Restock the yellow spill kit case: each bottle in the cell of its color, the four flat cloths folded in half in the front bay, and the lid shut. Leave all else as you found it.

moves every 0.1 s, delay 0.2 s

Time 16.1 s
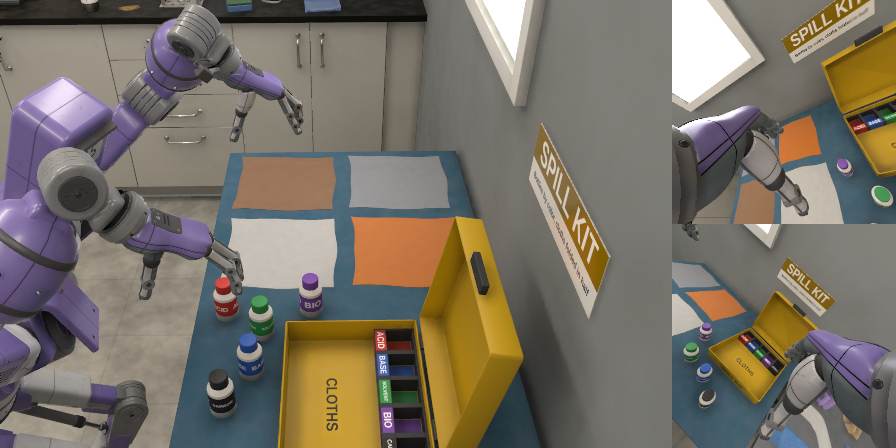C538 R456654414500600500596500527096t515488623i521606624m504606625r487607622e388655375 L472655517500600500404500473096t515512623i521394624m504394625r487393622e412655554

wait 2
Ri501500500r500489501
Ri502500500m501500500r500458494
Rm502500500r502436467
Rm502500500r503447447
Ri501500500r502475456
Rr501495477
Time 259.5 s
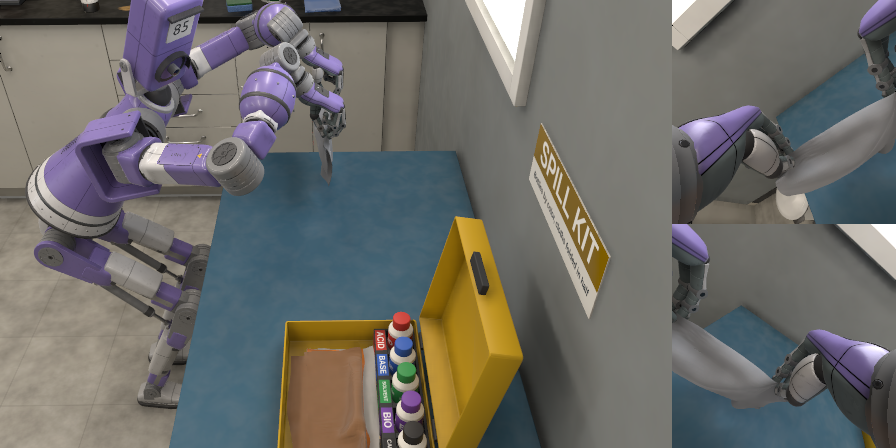C538 R498706604502600500600498502000t514536623i525547624m505550623r490543556e453687536 L497706649502600500400502499000t519460623i523446624m507452626r490456555e445686714

R481495499e492487494 L481495500
R487496499500500501500e493488496 L487496500
R493498500e496493498 L493498500
L498499500
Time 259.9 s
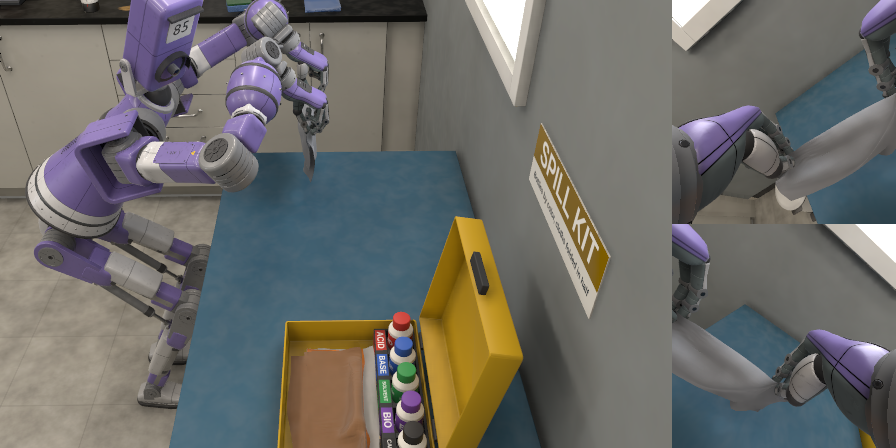C538 R488703603501600500600499502000t514536623i525547624m505550623r490543556e450683533 L488703649501600500400501499000t519460623i523446624m507452626r490456555e443684716

hold
hold
hold
hold
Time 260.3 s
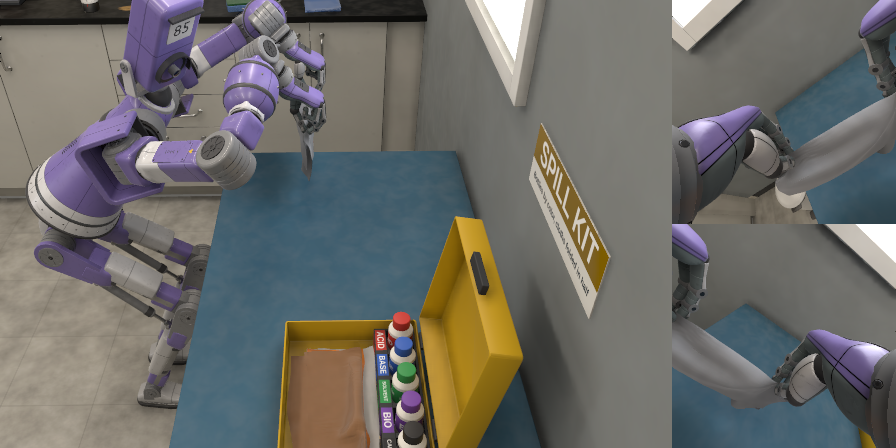C538 R487703603501600500600499502000t514536623i525547624m505550623r490543556e449681533 L487703649500600500400500499000t519460623i523446624m507452626r490456555e443684716

B500499500
B500498500
B499496500
B499493500
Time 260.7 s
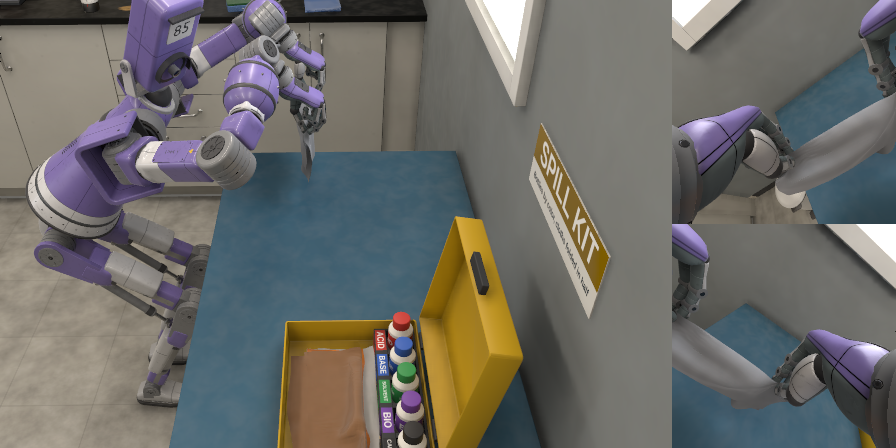C538 R487703603500600500600500502000t514536623i525547624m505550623r490543556e449681533 L487703649500600500400500499000t519460623i523446624m507452626r490456555e443684716

B499491500
B499489500
B499487500
B498485500
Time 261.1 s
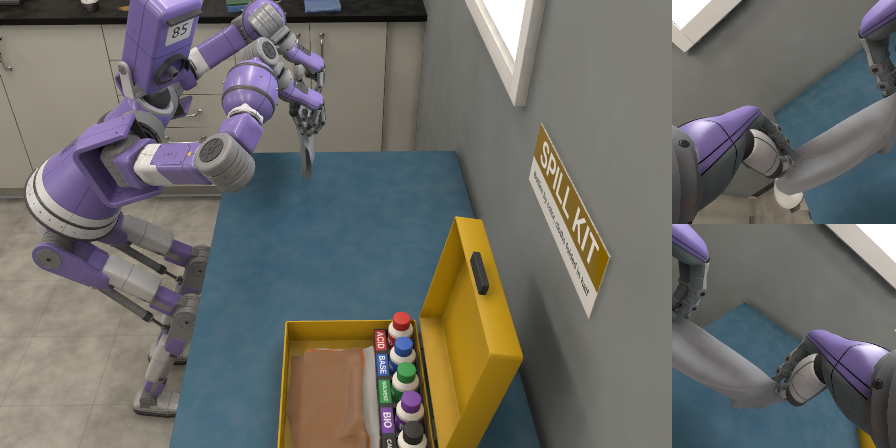C538 R487703600500600500600500502000t514536623i525547624m505550623r490543556e449681530 L486703646500600500400500499000t519460623i523446624m507452626r490456555e442684713

B498483500
B498481500
B498479500
B498477500
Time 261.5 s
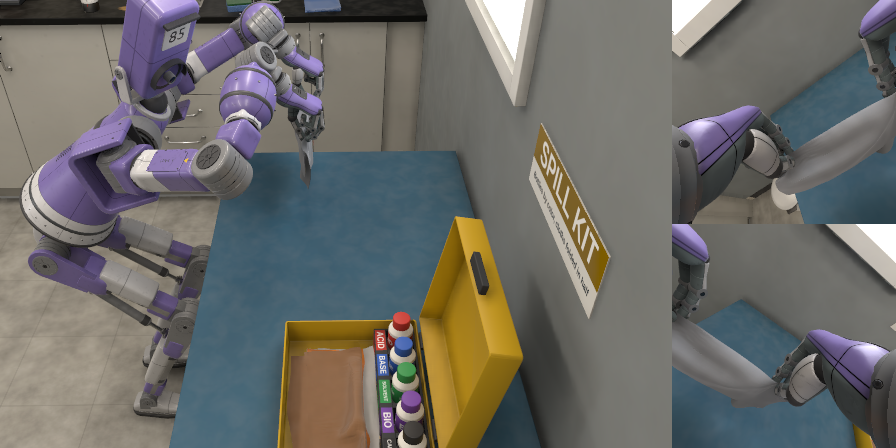C538 R486703594500600500600500502000t514536623i525547624m505550623r490543556e448681525 L486703639500600500400500499000t519460623i523446624m507452626r490456555e442684707

B497476500
B497474500
B497473500
B497471500
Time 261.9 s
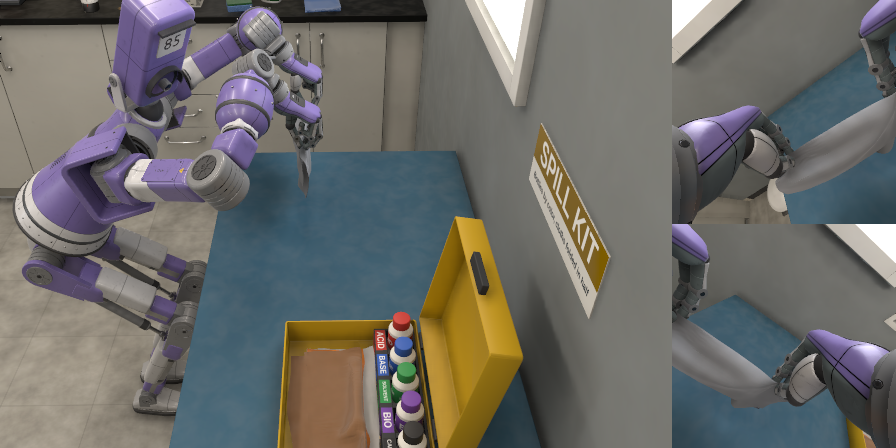C538 R486703584500600500600500502000t514536623i525547624m505550623r490543556e448681515 L485703630500600500400500499000t519460623i523446624m507452626r490456555e441684698

B496469500
B496468500
B496466500
B496465500
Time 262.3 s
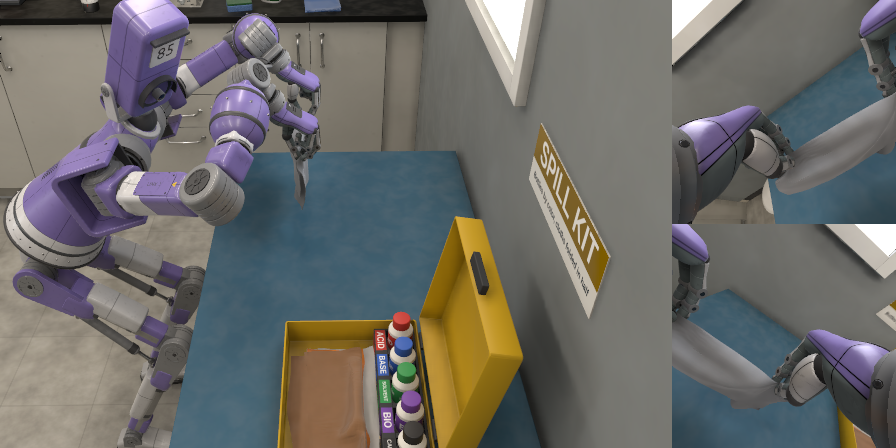C538 R484703572500600500600500502000t514536623i525547624m505550623r490543556e446681503 L484703618500600500400500499000t519460623i523446624m507452626r490456555e440684686

B496464500
B496463499
B496461499
B496460500
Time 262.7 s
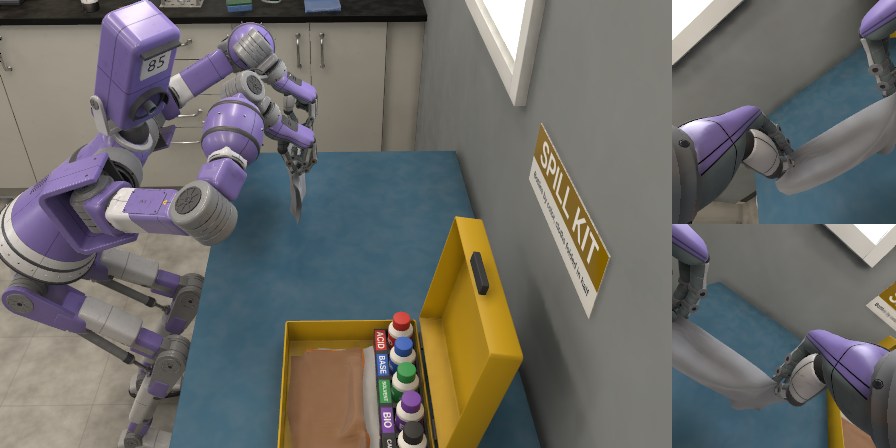C538 R483703558500600500600500502000t514536623i525547624m505550623r490543556e445681489 L482703603500600500400500499000t519460623i523446624m507452626r490456555e439684672

B496460500
B495459500
B495458500
B495458500
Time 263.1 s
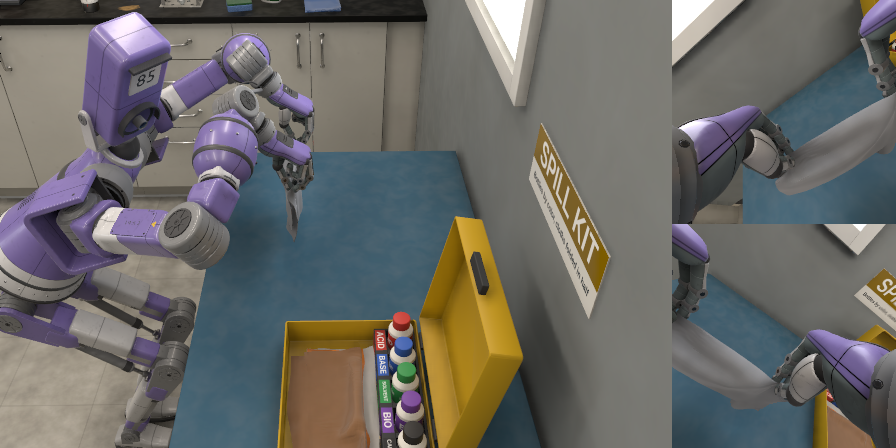C538 R482703541500600500600500502000t514536623i525547624m505550623r490543556e443681473 L481703586500600500400500499000t519460623i523446624m507452626r490456555e437684656

B496457500
B496457500
B495456500
B495457500
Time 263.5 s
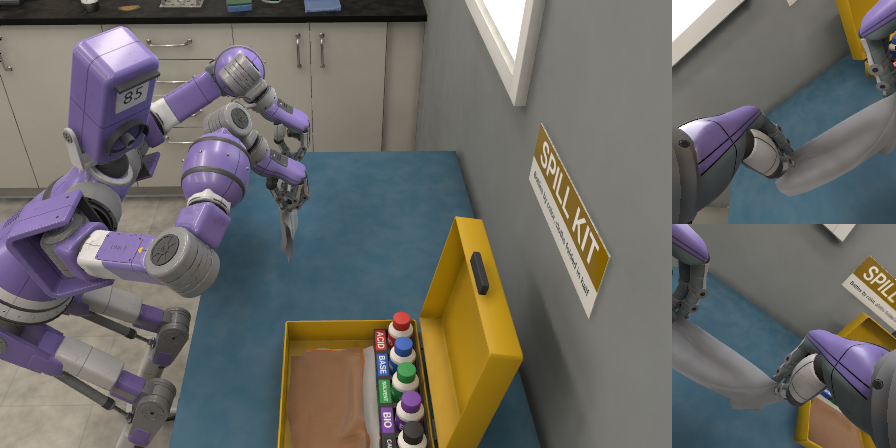C538 R480703524500600500600500502000t514536623i525547624m505550623r490543556e442681456 L479703569500600500400500499000t519460623i523446624m507452626r490456555e436684638

B495457500
B495457500
B495457500
B495457500
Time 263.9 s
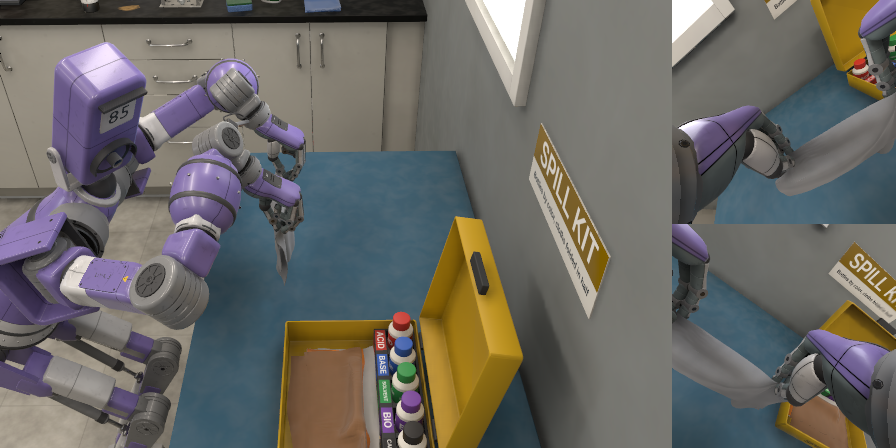C538 R478703506500600500600500502000t514536623i525547624m505550623r490543556e440681438 L478703551500600500400500499000t519460623i523446624m507452626r490456555e434684620

B495457500
B496458500
B496458500
B496460499
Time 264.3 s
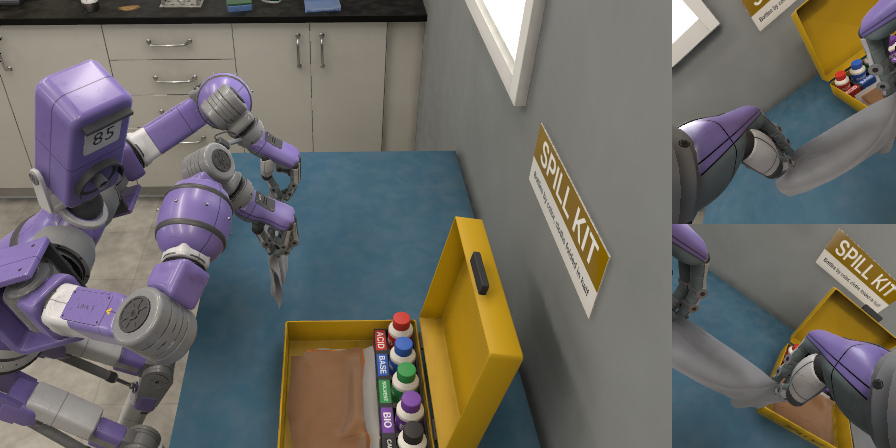C538 R476703488500600500600500502000t514536623i525547624m505550623r490543556e438681420 L476703534500600500400500499000t519460623i523446624m507452626r490456555e432684603

B495461499
B495461500
B496462500
B496463500
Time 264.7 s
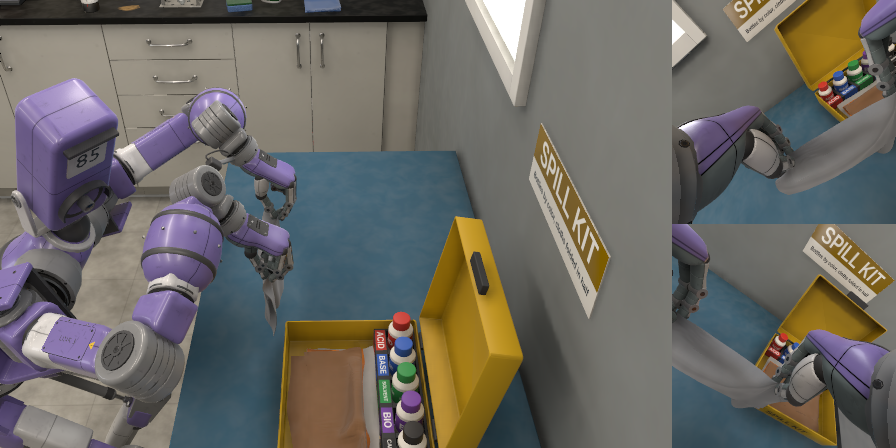C538 R475703472500600500600500501000t514536623i525547624m505550623r490543556e437681403 L475703517500600500400500499000t519460623i523446624m507452626r490456555e431684586

B496465500
B496466500
B496467500
B497469500
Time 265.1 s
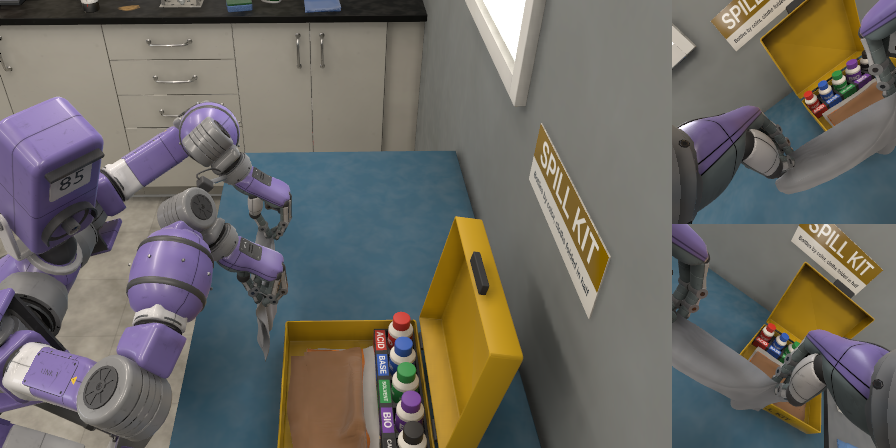C538 R473703457500600500600500502000t514536623i525547624m505550623r490543556e435681388 L473703502500600500400500499000t519460623i523446624m507452626r490456555e429684571

B497470500
B497472500
B497473500
B497475500
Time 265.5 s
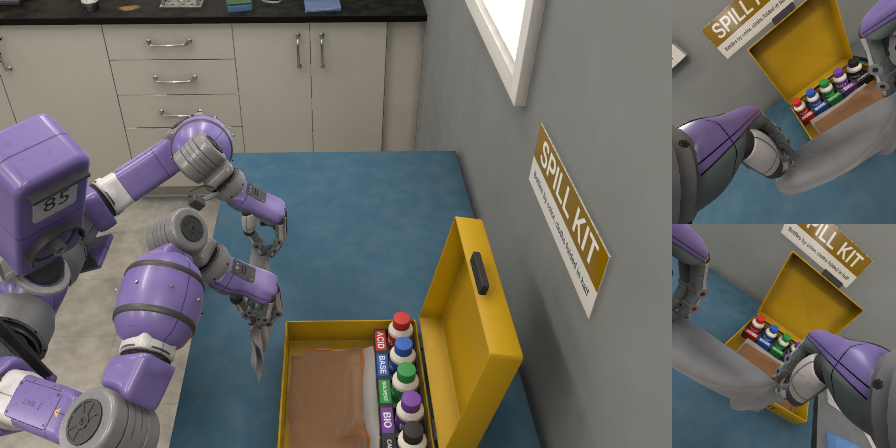C538 R472703444500600500600500501000t514536623i525547624m505550623r490543556e434681375 L472703489500600500400500499000t519460623i523446624m507452626r490456555e428684558

R500500500 B497477500
B498478500
B498480500
B498482500
